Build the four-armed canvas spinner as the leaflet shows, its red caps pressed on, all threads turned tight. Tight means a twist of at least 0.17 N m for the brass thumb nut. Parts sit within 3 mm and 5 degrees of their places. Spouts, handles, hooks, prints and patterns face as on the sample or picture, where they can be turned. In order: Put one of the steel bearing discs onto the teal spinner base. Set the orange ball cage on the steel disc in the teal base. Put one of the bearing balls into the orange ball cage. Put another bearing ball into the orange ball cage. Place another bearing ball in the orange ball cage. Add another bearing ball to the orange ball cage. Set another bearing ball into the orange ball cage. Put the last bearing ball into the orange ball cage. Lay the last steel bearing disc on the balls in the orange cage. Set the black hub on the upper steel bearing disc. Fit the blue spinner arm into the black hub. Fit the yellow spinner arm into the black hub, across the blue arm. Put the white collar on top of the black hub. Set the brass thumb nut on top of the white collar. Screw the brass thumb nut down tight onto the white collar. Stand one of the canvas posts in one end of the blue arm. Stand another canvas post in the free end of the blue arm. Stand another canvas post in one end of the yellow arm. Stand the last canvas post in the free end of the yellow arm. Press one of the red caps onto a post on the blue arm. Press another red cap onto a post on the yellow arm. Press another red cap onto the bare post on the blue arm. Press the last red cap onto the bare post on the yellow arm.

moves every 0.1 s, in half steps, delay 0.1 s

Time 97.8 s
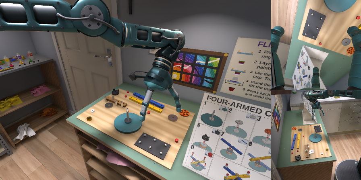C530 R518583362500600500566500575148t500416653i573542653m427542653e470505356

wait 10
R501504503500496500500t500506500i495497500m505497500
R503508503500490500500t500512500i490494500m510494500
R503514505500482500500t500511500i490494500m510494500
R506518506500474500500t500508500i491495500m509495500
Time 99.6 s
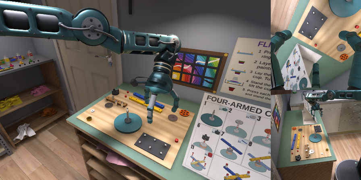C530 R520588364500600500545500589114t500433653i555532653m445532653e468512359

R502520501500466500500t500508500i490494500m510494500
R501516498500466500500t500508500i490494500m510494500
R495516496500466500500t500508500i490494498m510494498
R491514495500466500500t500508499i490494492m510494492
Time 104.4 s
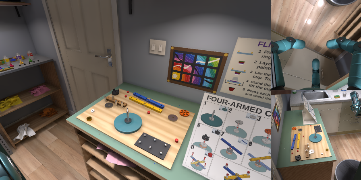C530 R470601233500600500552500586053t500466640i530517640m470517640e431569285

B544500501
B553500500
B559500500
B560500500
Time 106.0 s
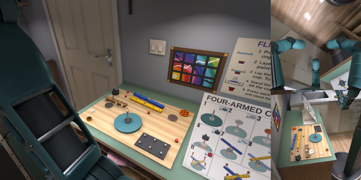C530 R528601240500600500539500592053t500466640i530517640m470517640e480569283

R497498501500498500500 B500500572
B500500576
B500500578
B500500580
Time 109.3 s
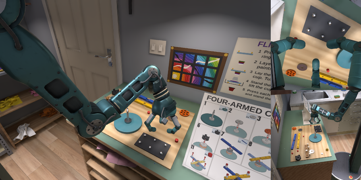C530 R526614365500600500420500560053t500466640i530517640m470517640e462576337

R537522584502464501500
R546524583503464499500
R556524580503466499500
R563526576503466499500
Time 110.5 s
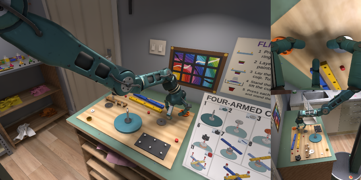C530 R549628402500600500400500509053t500466640i530517640m470517640e484554361

hold
R491494495500502500500
R478486491500504500500
R463482485500508500500
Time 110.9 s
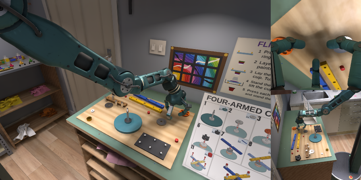C530 R549628402500600500400500509053t500466640i530517640m470517640e483556360

R452482480500510500500
R448496478500510500500
R449512481497508501500
R461518485497506501500
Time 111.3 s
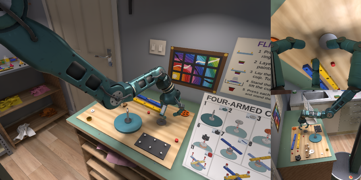C530 R539625398500600501401500516053t500466640i530517640m470517640e474565354

R472516489500506500500
R487510494
hold
R500500500
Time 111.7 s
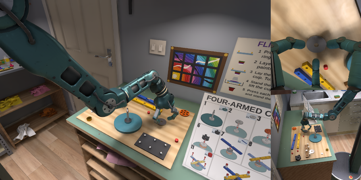C530 R533628395500600500402500520053t500466640i530517640m470517640e469569351

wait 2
R500506500
R500514500
R499524502
R499528502
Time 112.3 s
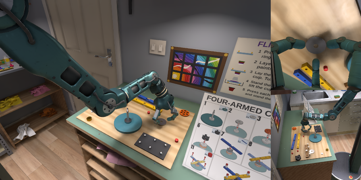C530 R533629395500600500402500520053t500466640i530517640m470517640e469568351

R500524500
R500516500
R500508500
hold
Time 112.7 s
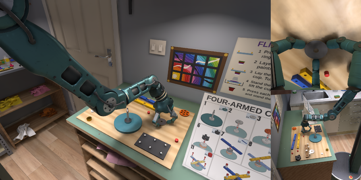C530 R533635395500600500402500520053t500466640i530517640m470517640e470568352

hold
R498506499t500506497i496497497m504498497
R498510499
Rt500500499i500500499m500500499
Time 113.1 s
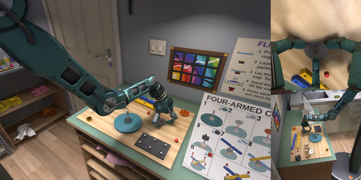C530 R533635395500600500402500520051t500467639i529517639m471517639e470568352

Rt500499500i498499500m502499500
R501506498t500502499i495497499m505497499
Rt500505499i493496498m507496498
hold
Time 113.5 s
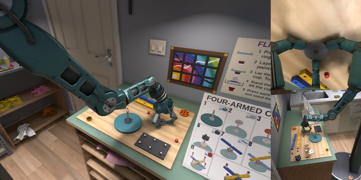C530 R532635395500600500402500520049t500467637i529516637m472516637e470568352

hold
R500502500
R498496499
R496486499
R492478499
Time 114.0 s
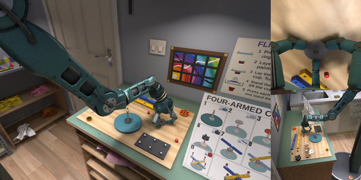C530 R532635395500600500402500520047t500468638i528516638m472516638e470568352

R475468500t500502499i496498499m503498499
R454460499t500503499m504498499
R434448501t500503498i496497498
R422440499t500506496i493496495m507496495
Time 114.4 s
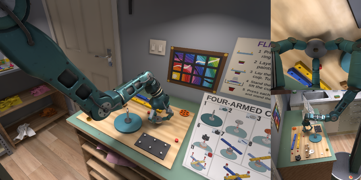C530 R525628395500600500402500520045t500469638i526515638m473515638e465571349

R418436500
R416438499
R416438499i494496496
R418442500
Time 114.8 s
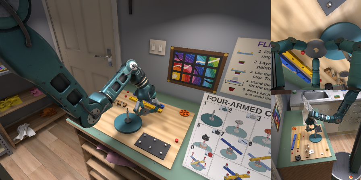C530 R508614394501600500402501520045t500469637i527515637m473515637e456575345

R424458500
R430478500
R447494501
R464504501
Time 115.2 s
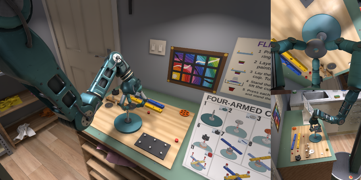C530 R492607394501600500402501520045t500469637i527515637m473515637e450577343

R481506500
hold
R500500500499500502500
hold
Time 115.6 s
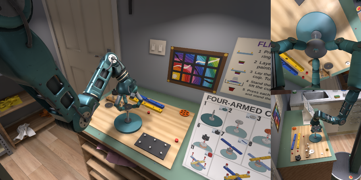C530 R488608394500600500402500520045t500469637i527515637m473515637e448578342

hold
R498506499
R497516501i494496497m506495497
R497522501
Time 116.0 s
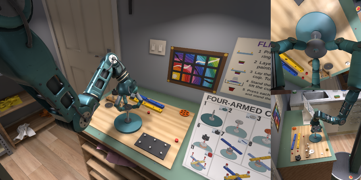C530 R488609394500600500402500520045t500469637i527515637m473515637e448578342

R500520500
R500512500
hold
hold
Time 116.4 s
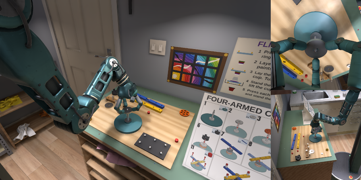C530 R488612394500600500402500520045t500469637i527515637m473515637e447578341

hold
R500500500
Ri494495496m506495496
R499504502i494495496m506495496
R499506502i494495496m506495496
Ri494495497m506495497
Ri494495497m506495497
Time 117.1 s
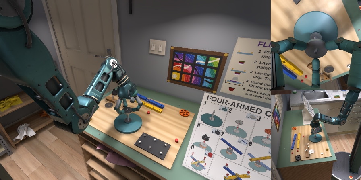C530 R488613394500600500402500520045t500469637i527516637m473515637e447578341

Ri494495497m506495497
Ri494495496m506495496
R500500500i494495496m506495496
R500510500i494495496m506495496
R500522500i494495497m506495497
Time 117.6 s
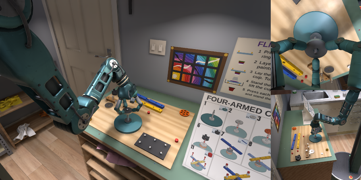C530 R488614394500600500402500520045t500469637i527516637m473515637e447578341

R500538500i494495497m506495497
R500548500i494495497m506495497
R500546500i494495496m506495496
R498538499i494495496m506495496
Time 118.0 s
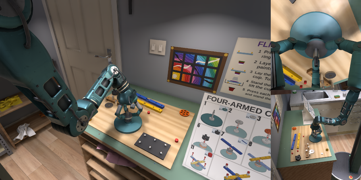C530 R488623394500600500402500520045t500470637i527516637m473515637e446579339

R498526499i494495496m506495496
R500516500i494495496m506495496
R500508500i494495497m506495497
Ri494495497m506495497
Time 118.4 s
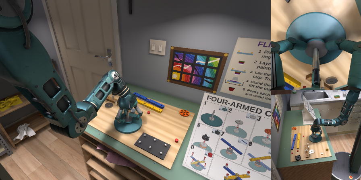C530 R488628394500600500402500520045t500470637i527516637m473515637e446579338

Ri493494496m505495497
Ri494494496m505495497
R500500500t500504498i495496497m504496498
Rt500501499i498499499m501499499
R500498500t500499500i501500500m499500500
R500496500t500498500i501501500m499501500
R500494500t500497500i502501502m498501501
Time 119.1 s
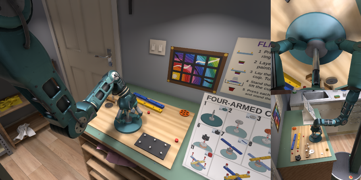C530 R488628394500600500402500520045t500469637i527516637m473515636e446579337

Rt500495504i504503505m496503505
Rt500497503i503502504
hold
hold
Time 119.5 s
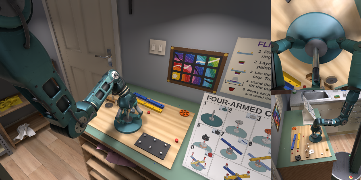C530 R488627394500600500402500520055t500465640i531518641m469518641e446579338

R502484501
R506466502501498498500
R516442503500496500500
R527424507500494500500
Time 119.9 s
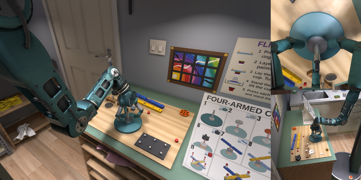C530 R488624395500600500402500519055t500465640i531518641m469518641e446579338

R545428511500492500500
R563442513500488500500
R583458517500484500500
R597470520500480500500
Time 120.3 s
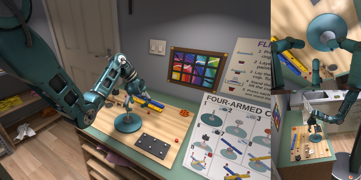C530 R500608397500600500401500512055t500465640i531518641m469518641e452576345

R604474522500478500500
R606472523500478500500
R604472522501480498500
R602472522501480498500
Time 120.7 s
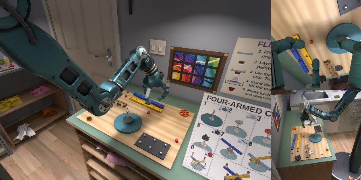C530 R522602402499600500400499496055t500465640i531518641m469518641e465570353

R602474522501478498500
R602474522501478498500
R604472522501478498500
R602472522503480499500
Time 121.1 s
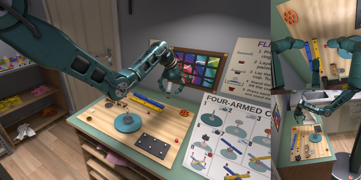C530 R544596407500600499402499480055t500465640i531518641m469518641e479558360

R598474522503480499500
R588478521501482498500
R568482516501486498500
R542488512503490499500
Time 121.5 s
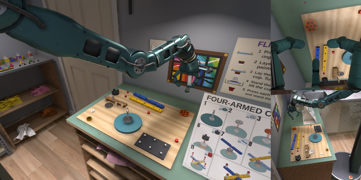C530 R563591412500600499405499467055t500465640i531518641m469518641e495540365

R522496505
hold
hold
hold
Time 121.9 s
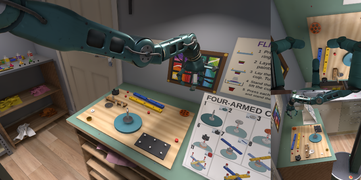C530 R569590413500600500407500463055t500465640i531518641m469518641e500531366

R497500501
hold
R500508500e501504503
R500518500e501514503
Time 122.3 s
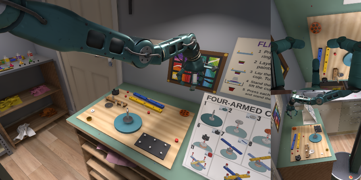C530 R568590413500600500407500463055t500465640i531518641m469518641e500532366

R500532500e502528501
R500542500e500536500
R500548500e501536503
R500542500e501534503
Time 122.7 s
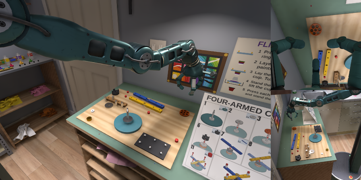C530 R568598413500600500407500463055t500465640i531518641m469518641e500537366

R500536500e501534503
R500532500e502536501
R500532500e500536500
R500534500e500536500
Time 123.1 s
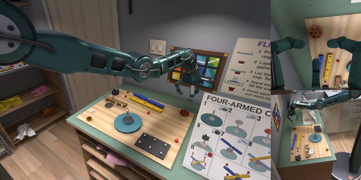C530 R569606413500600500407500463055t500465640i531518641m469518641e500544366

R500536500e499536502
R500538500e501536503
R500536500e501536503
R500534500e500536500
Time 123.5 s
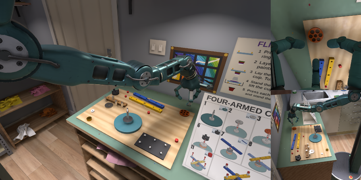C530 R568613413500600500407500463055t500465640i531518641m469518641e500552366

R500532500e500536500
R500536500e499536502
R500538500e499536502
R500536500e499536502
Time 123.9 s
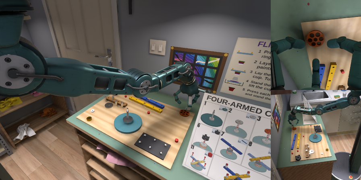C530 R569622413500600500407500463055t500465640i531518641m469518641e500560366

R500530500e500536500
R500522500e500536500
Re500524500
R500502500
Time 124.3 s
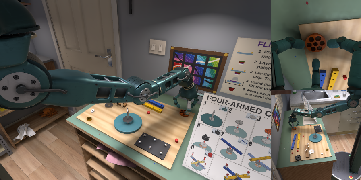C530 R569627413500600500407500463055t500465640i531518641m469518641e500567366

hold
hold
hold
R500508500
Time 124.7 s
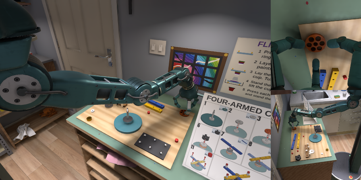C530 R569627413500600500407500463055t500465640i531518641m469518641e500568366

R500518500
R500526500
R500530500
R500524500498500499500
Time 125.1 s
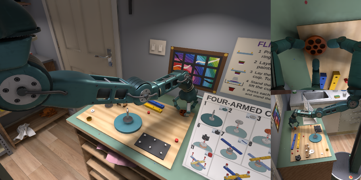C530 R569631413500600500407500463055t500465640i531518641m469518641e500568366

R500516500
R500508500
hold
hold
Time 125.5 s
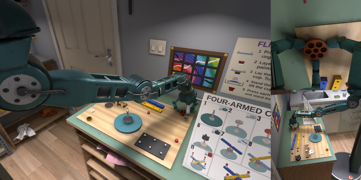C530 R569634413500600500407500463055t500465640i531518641m469518641e500566367

hold
R500508500t500502499i497498496m503498496
R500512500t500506497i495497496m505497496
Rt500503498i499500500m501500500
Ri497498501m503498501
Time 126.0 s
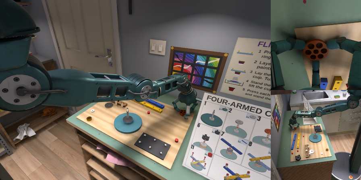C530 R569635413501600500407500463052t500467638i530517638m470517638e501565367

Rt500504499i494497500m506497500
Rt500506498i493496498m508496498
hold
Ri493496498
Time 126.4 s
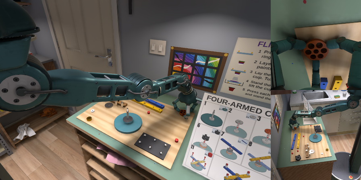C530 R569635413501600500407500463051t500467638i529517639m471517639e501565367

hold
hold
R500502500
R500498500
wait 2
